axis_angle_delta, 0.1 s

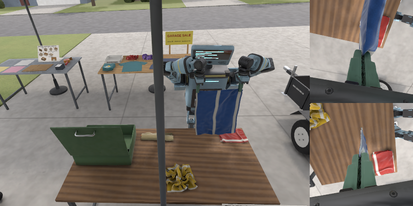R 408 -146 561, 0 -1 -100, -100 -1 0, 2. L 405 154 564, 1 2 -100, -100 0 -1, 3. Base. Camera 1601 -368 1265, -83 -6 -56, -5 100 -5

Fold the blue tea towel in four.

right position: 0.0 0.0 0.0; rotation: -0.85 -0.52 -0.05 0.1; gripper: 0.0
left position: 0.0 0.0 0.0; gripper: 0.2
base: -0.4 -0.3 0.0
